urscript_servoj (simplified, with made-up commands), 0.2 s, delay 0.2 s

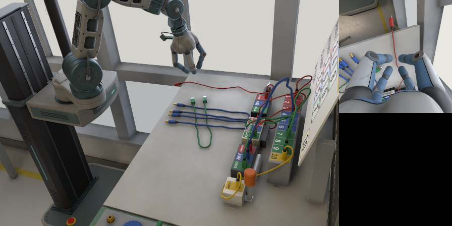R joints 29 -81 16 107 5 46 18, 481 235 954, 17 12 -98, 84 49 21, 29, tips 0 -24 158, 23 0 158, 0 24 158, -24 0 157. Torso joints 580. Base. Camera 938 -900 1634, -37 72 -59, 92 38 -12
servoj([0.5028, -1.4106, 0.2769, 1.8655, 0.0919, 0.7965, 0.3058])
rq_move(210)
set_thumb([0.000, -0.024, 0.158])
set_index([0.023, 0.000, 0.158])
set_middle([0.000, 0.024, 0.158])
set_ring([-0.024, 0.000, 0.157])
set_torso([0.580])
set_base([0.000, 0.000, 0.0000])

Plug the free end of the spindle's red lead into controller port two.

servoj([0.4677, -1.4718, 0.3835, 1.8626, 0.0055, 0.8498, 0.5014])
set_index([0.024, 0.000, 0.158])
set_ring([-0.024, 0.000, 0.158])
set_base([0.000, 0.000, 0.0001])
